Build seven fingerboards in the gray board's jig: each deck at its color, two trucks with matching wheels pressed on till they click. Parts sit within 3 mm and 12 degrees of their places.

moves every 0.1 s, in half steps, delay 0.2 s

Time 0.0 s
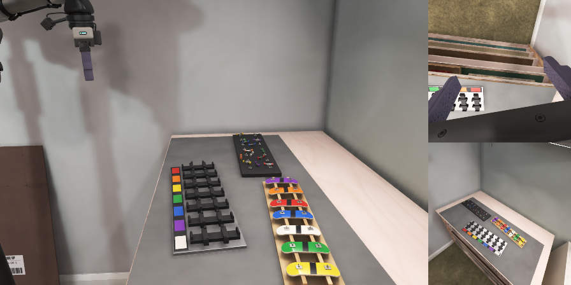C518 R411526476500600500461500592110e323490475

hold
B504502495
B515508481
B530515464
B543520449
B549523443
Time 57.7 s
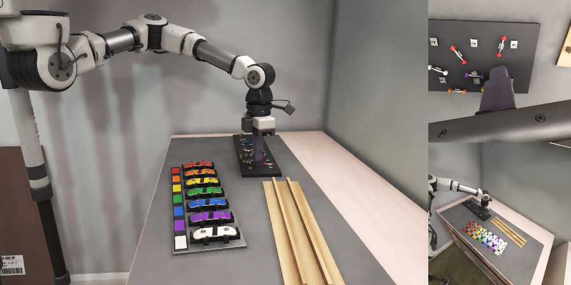C518 R528583461500600501528500404000e452495501

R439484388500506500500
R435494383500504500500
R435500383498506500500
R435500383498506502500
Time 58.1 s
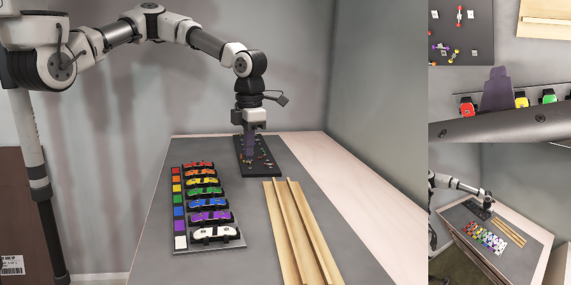C518 R519575444501600501524501403000e453488499

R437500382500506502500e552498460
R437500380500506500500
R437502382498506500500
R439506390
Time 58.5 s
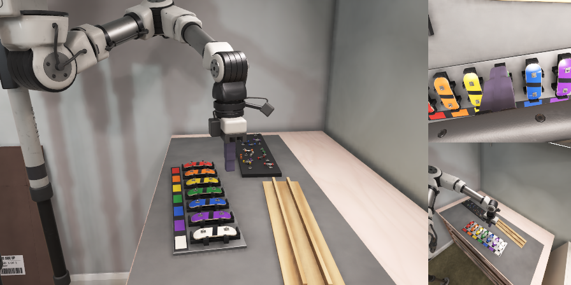C518 R505575419501600501521500402000e462485491

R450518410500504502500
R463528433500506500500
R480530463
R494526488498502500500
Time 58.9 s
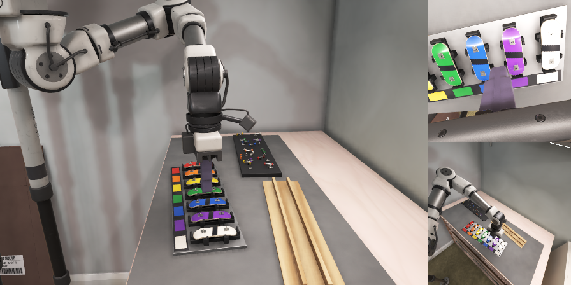C518 R493576396500600500517500401000e475486478

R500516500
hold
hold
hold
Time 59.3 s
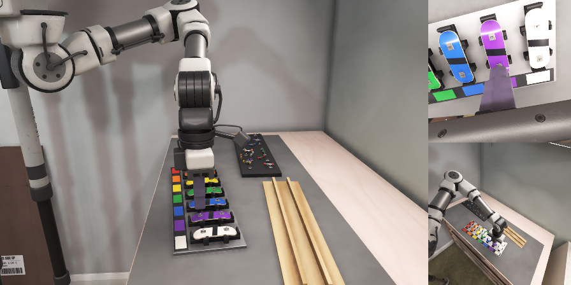C518 R491582391501600500515500401000e479489474

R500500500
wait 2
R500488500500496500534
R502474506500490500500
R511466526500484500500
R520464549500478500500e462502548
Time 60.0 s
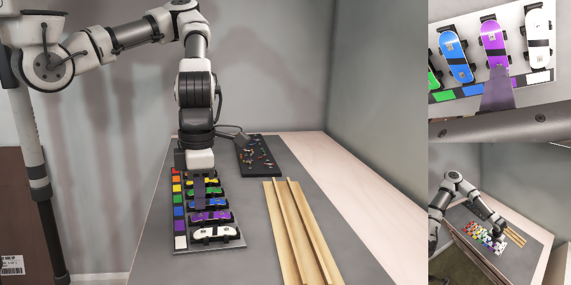C518 R491581391501600500516499401000e478488474

R533474581500474500500e445520572
R544486602500472502500e433516579
R549494614500472500500e429504567
R549498616502474500500e432500557
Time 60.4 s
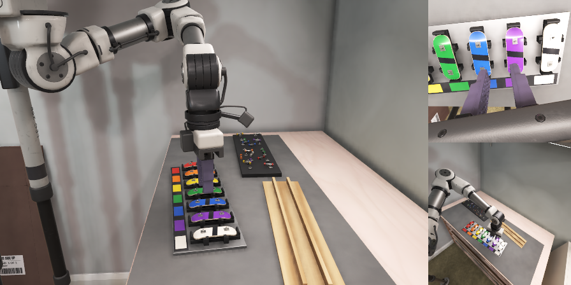C518 R495574401501600500530499405034e470488484

R547500616502474500500
R549502614500474500500
R549502614500474500500
R549500614500474500500
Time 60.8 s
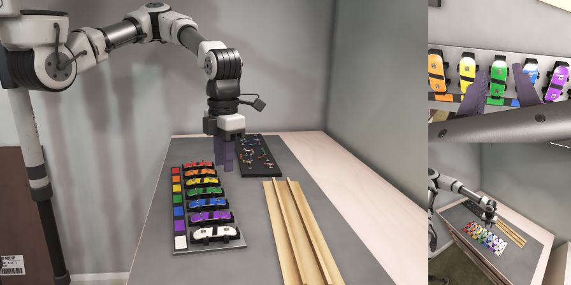C518 R505573426500600500549500413034e456489497

R549502614502474500500
R547510612502472500500
R538524595500472500500
R529536571500474498500
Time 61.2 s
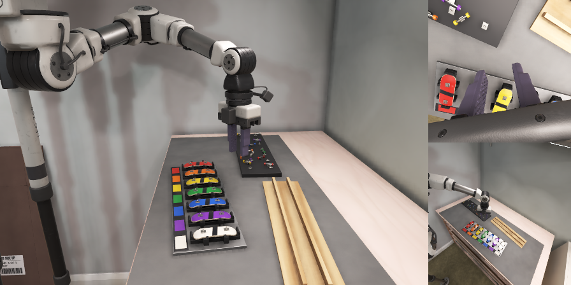C518 R515574450500600500565500424034e446490503

R518538539502480498500
R509532516502484500500
R504518504
hold
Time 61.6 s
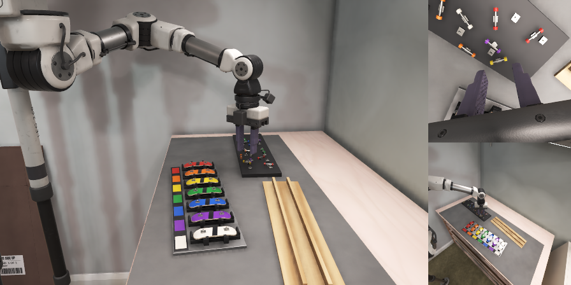C518 R521580466500600500577500437034e444495505

hold
R498500500
R498502500
R498508500500498500500
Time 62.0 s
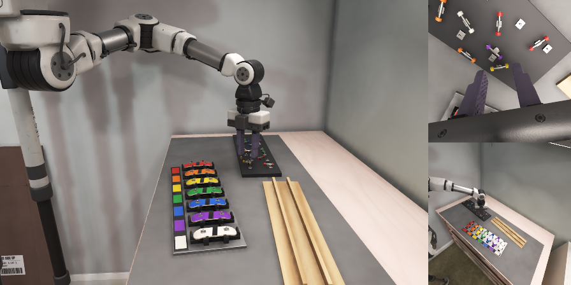C518 R521582466500600501580500440034e445496505

R498516498
R500522498
R500524498
R500518500
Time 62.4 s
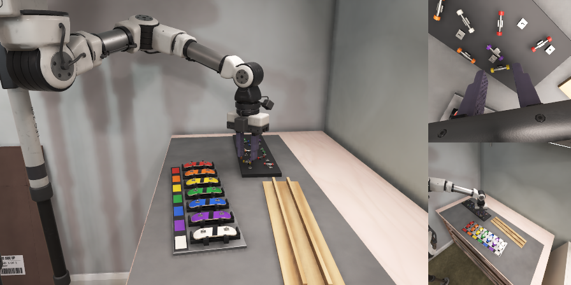C518 R521585466500600501580500440034e445496505

R500512500500500500466
R500506500
hold
hold
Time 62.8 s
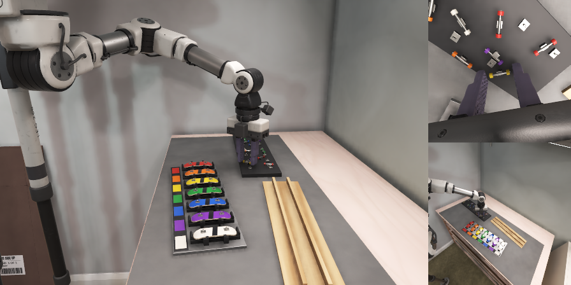C518 R521588466500600501580500440034e446498505

hold
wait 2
R500490500
R498476500500502500500
R490456492500510500500
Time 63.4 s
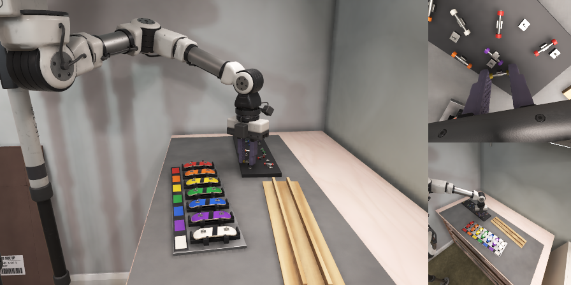C518 R521588466500600501580500440025e446499505

R477444481500522500500
R450452458500534500500
R425466435500540500500
R409482422500544500500
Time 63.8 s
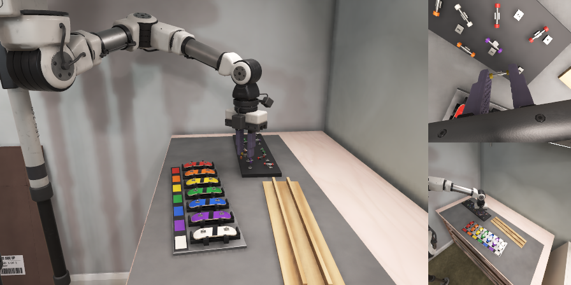C518 R519580464500600501575500434025e444494505

R404494416500546500500e480490505
R404502416498546502500
R409508420498546502500
R425518435500546502500
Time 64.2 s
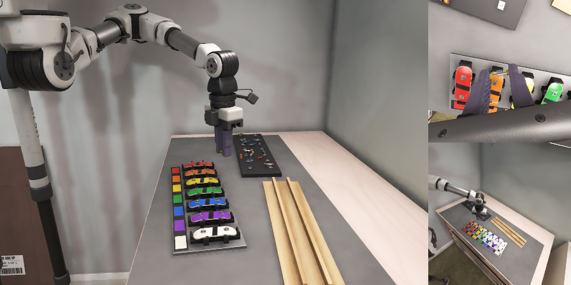C518 R501575449501600501551500414025e438488506

R446528452500542500500
R471532473498528500500
R490528490498514500500
R498516500
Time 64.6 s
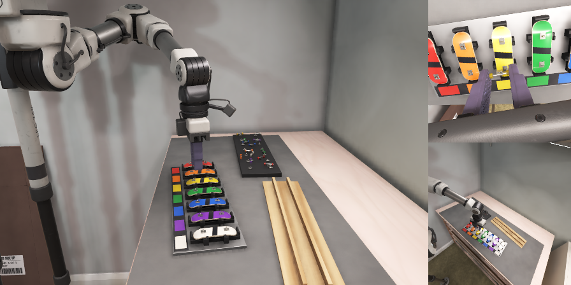C518 R486579435501600501521501402025e440489506

hold
R500500500
hold
hold
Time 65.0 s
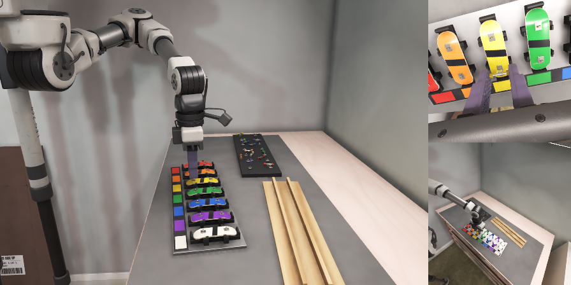C518 R484583434501600500515500401025e441491506

hold
R502502500
R502506500
R500510498
R500510498
R500506500
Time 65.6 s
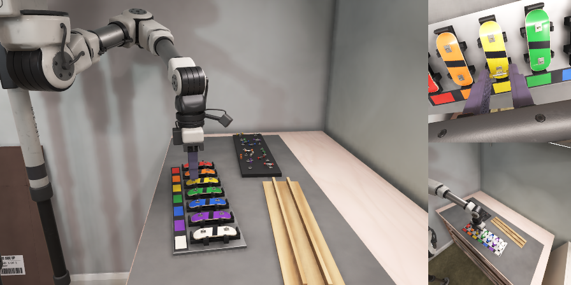C518 R484584433501600500515500401025e441492506

hold
hold
hold
R500504500
R500510500
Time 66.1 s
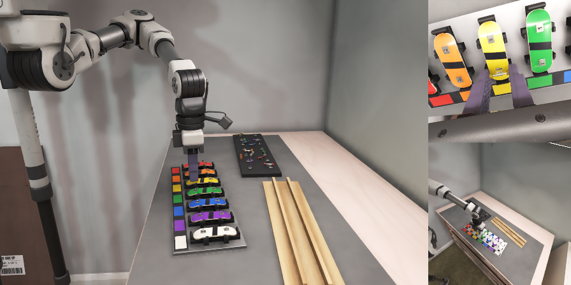C518 R484585433501600500515500401025e442493506

R500512500
R500512500
hold
hold
R500506500
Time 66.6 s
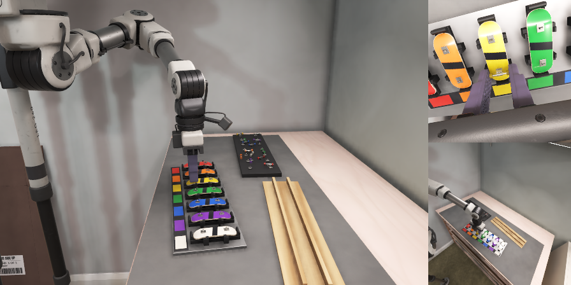C518 R484585433501600500515500401025e442493506

R500502500500500502510
R500500500
hold
hold
R500498500
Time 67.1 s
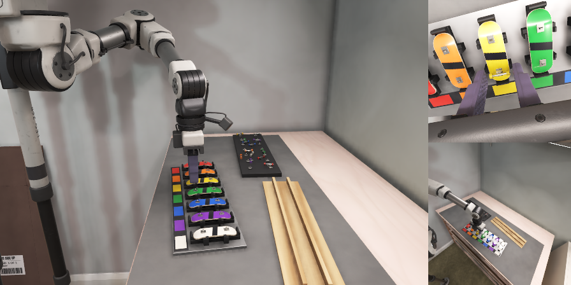C518 R484585433500600500515500401035e442493506

R500488500
R502476502
R515464517500504500500
R530458539500508500500
R549468566500510500500
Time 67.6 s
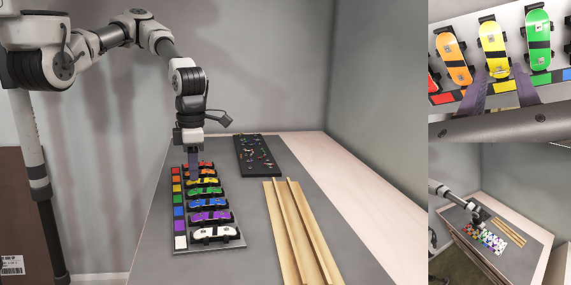C518 R484583434500600500515500401035e441491506

R566482587500510500500
R574494599500510500500
R576500601500510500500
R574502601502510500500
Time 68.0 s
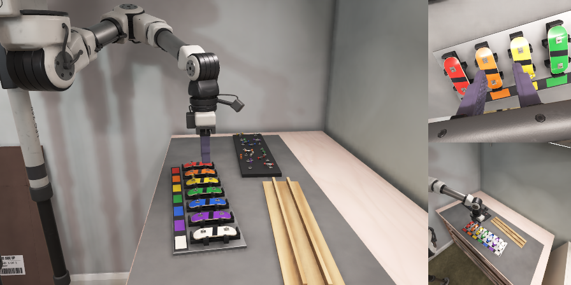C518 R494576446500600500508500400035e434489507

R572506597502510498500
R563514583500510498500
R551522566500508500500
R532528541502508500500
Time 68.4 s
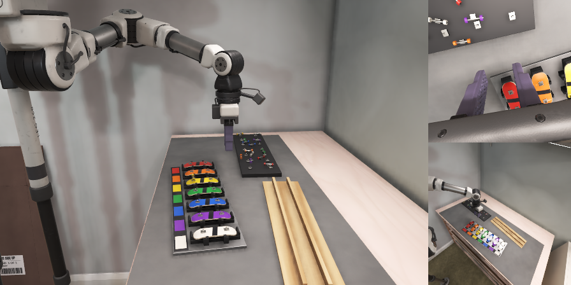C518 R509576467500600500501500400035e433492509

R515530521502506498500
R504518508
R502506502
hold
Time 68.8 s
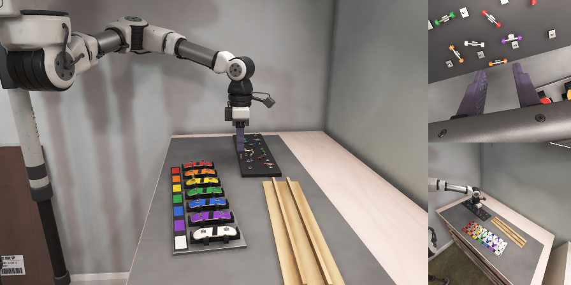C518 R517582477500600500496500400035e436497509

hold
R500510498
R500518498
R500522498
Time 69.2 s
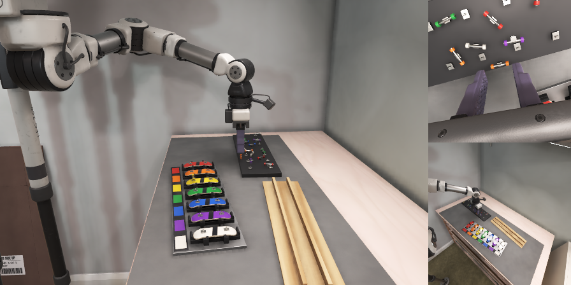C518 R517582478501600501495501400035e436498509

R500522500
R500518500
R502514500500500500466
hold
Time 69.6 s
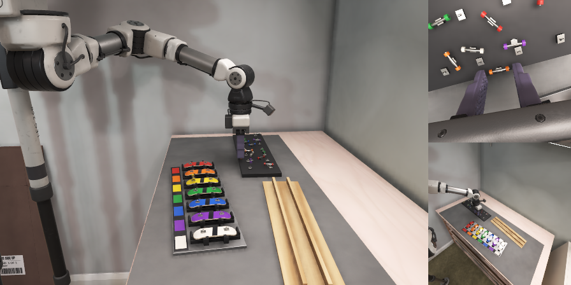C518 R517587478501600500495500400035e437500509

R500502500
hold
hold
hold
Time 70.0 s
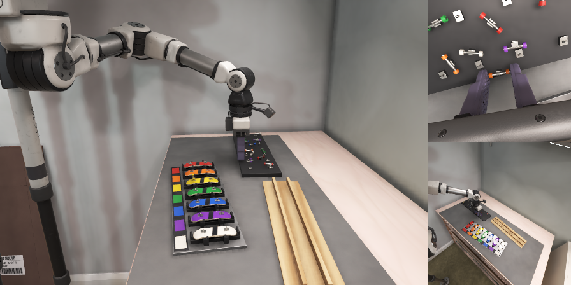C518 R517588477501600500495501400025e438501509

hold
R500490500
R498478498
R492458494500498500500
R479446483500496500500
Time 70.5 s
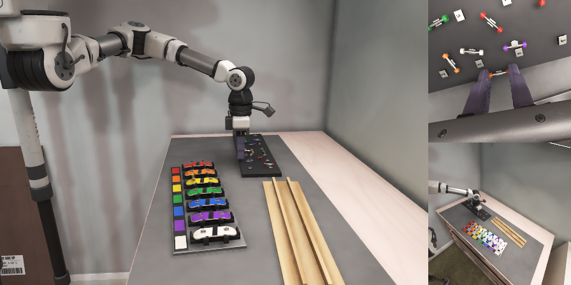C518 R517587477501600500495500400025e437500509

R452450460500492502500
R427464439500488502500
R411482426500488500500e458474506
R407494422498488500500
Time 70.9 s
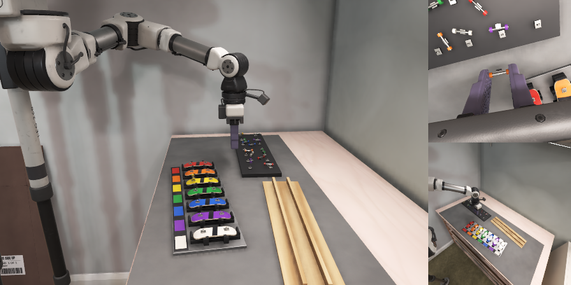C518 R510577472501600501500501400025e433494509

R407502424498488502500
R411508426498488502500
R427520439500490502500
R446528456500490500500
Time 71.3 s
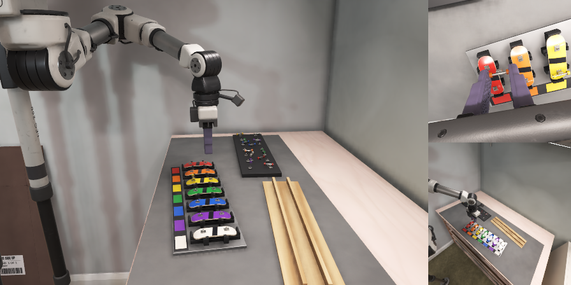C518 R491576456501600501509500400025e426489510

R471530477498492500500
R492526490
R500516500
hold
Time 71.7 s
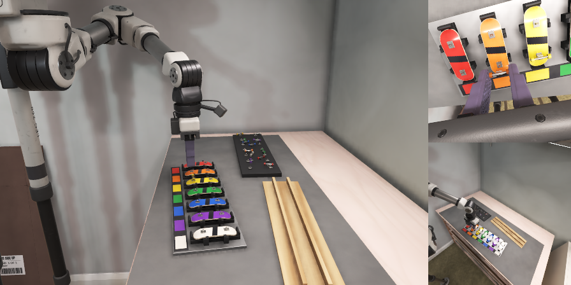C518 R481581447501600500515500401025e425489510

hold
R500500500
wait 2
R502504500
R502506500
R502508500
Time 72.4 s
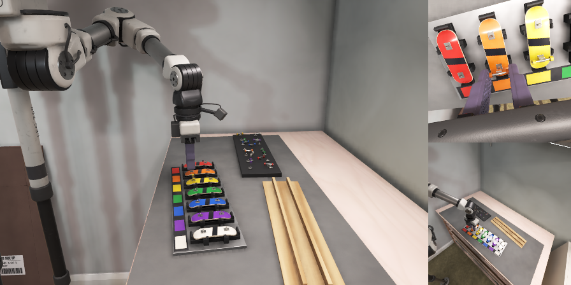C518 R482583448501600500515500401025e426490510

R500510500
hold
R500502500502500500500
hold
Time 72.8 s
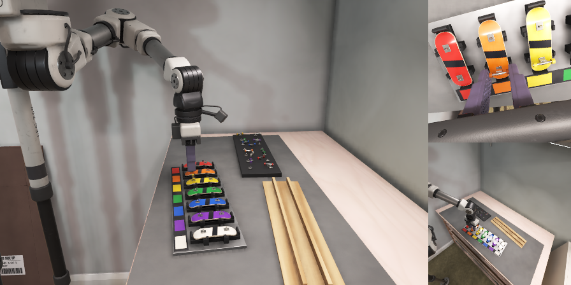C518 R482584448500600500515500401025e427491510

hold
R500504500
R500510500
R500514500
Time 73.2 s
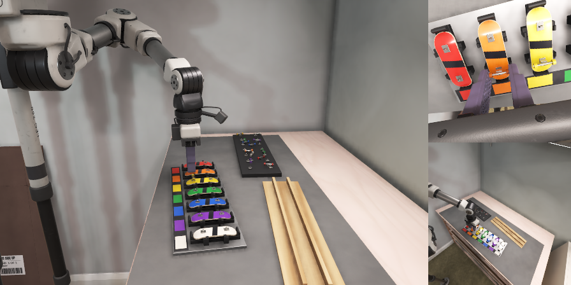C518 R482585447500600501515501401025e427491510

R500516500
R500518500
R500516500
R500508500
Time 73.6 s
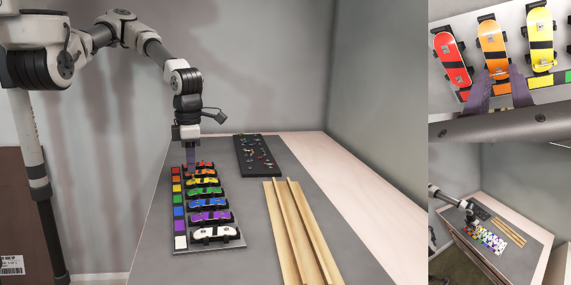C518 R482585447501600501515501401025e428492510

R500502500498500502510
R500500500
hold
hold
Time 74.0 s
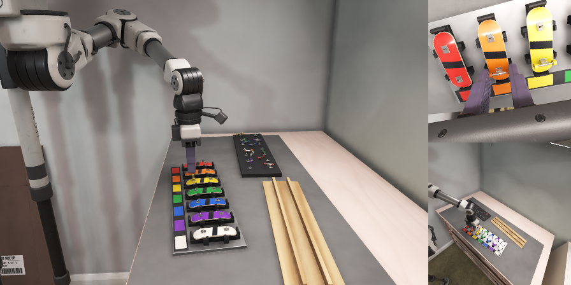C518 R482585447500600500515500401025e428491510

hold
hold
R500498500
R500488500500498500500
R504474500500492500500
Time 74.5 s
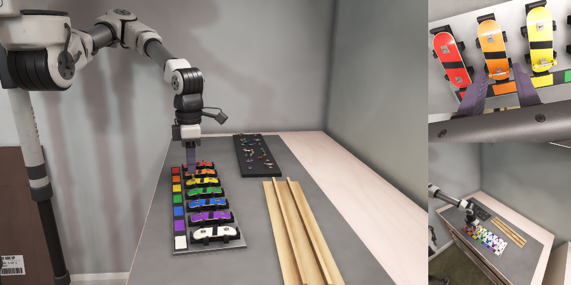C518 R482585447500600500515500401035e427492510

R522462505500474500500
R547460514500454500500
R583470521500444500500
R609484528500442500500
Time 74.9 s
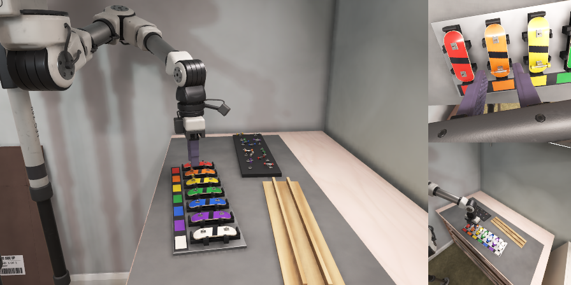C518 R485579448500600500527500404035e427489510

R621494531500442500500
R623498533500442500500
R625502531500442498500
R621506529502442498500
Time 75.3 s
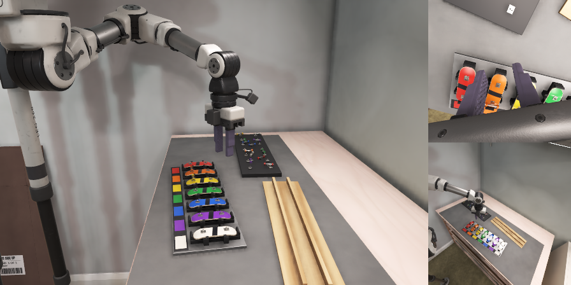C518 R507576454500600500565500424035e437489507

R605514526502442500500
R583522521500444500500e555530474
R553530514500454498500e537528482
R526530509502466498500e520520491
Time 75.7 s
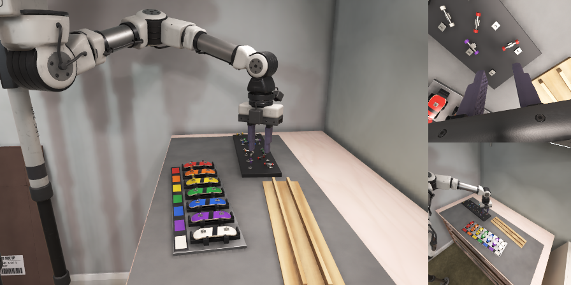C518 R531577460500600500590500457035e453493500

R510518504502480498500
hold
hold
hold
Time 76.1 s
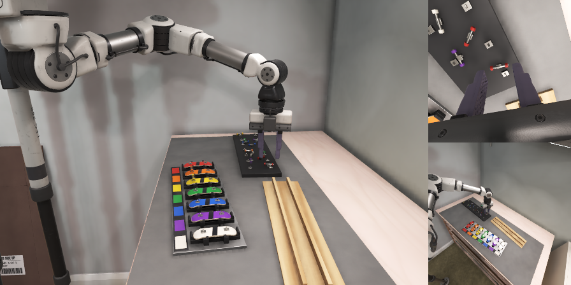C518 R536582462500600500597500478035e458497498

R498508500
R498518500
R498524500
R500522500
R500518498
